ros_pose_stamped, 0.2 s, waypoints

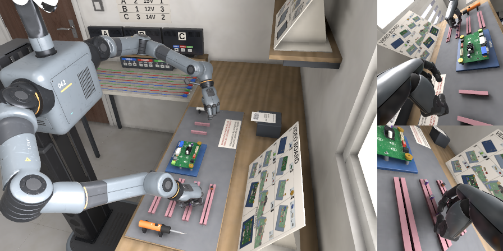R 555 -128 826, -1 0 -100, 75 66 0, 0, tips 18 34 107, 25 55 109, 6 43 74, -13 40 66. L 537 312 913, 0 0 -100, -55 83 0, 16, tips 17 -23 108, 26 -69 109, 6 -44 75, -13 -40 66. Base. Camera 752 -691 1653, -24 75 -61, 96 26 -6
right_pose: {position: {x: 0.5550, y: -0.1281, z: 0.8259}, orientation: {x: -0.412, y: -0.911, z: -0.001, w: 0.003}}
right_gripper: {position: 0.0000}
right_thumb: {thumb_x: 0.0175, thumb_y: 0.0338, thumb_z: 0.1072}
right_index: {index_x: 0.0246, index_y: 0.0545, index_z: 0.1086}
right_middle: {middle_x: 0.0056, middle_y: 0.0435, middle_z: 0.0738}
right_ring: {ring_x: -0.0131, ring_y: 0.0403, ring_z: 0.0660}
left_pose: {position: {x: 0.5368, y: 0.3118, z: 0.9131}, orientation: {x: 0.290, y: -0.957, z: 0.002, w: 0.002}}
left_gripper: {position: 0.0164}
left_thumb: {thumb_x: 0.0172, thumb_y: -0.0233, thumb_z: 0.1077}
left_index: {index_x: 0.0259, index_y: -0.0686, index_z: 0.1094}
left_middle: {middle_x: 0.0056, middle_y: -0.0438, middle_z: 0.0748}
left_ring: {ring_x: -0.0131, ring_y: -0.0402, ring_z: 0.0663}
base: {forward: 0.0000, left: 0.0000, turn_left: 0.000}

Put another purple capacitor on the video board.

right_pose: {position: {x: 0.5546, y: -0.1281, z: 0.8262}, orientation: {x: -0.412, y: -0.911, z: -0.001, w: 0.003}}
right_thumb: {thumb_x: 0.0184, thumb_y: 0.0444, thumb_z: 0.1025}
right_index: {index_x: 0.0236, index_y: 0.0464, index_z: 0.1033}
right_middle: {middle_x: 0.0056, middle_y: 0.0434, middle_z: 0.0714}
right_ring: {ring_x: -0.0131, ring_y: 0.0402, ring_z: 0.0636}
left_pose: {position: {x: 0.5369, y: 0.3119, z: 0.9131}, orientation: {x: 0.290, y: -0.957, z: 0.002, w: 0.002}}
left_gripper: {position: 0.0160}
left_thumb: {thumb_x: 0.0172, thumb_y: -0.0240, thumb_z: 0.1072}
left_index: {index_x: 0.0263, index_y: -0.0689, index_z: 0.1093}
left_middle: {middle_x: 0.0056, middle_y: -0.0439, middle_z: 0.0741}
left_ring: {ring_x: -0.0133, ring_y: -0.0399, ring_z: 0.0662}
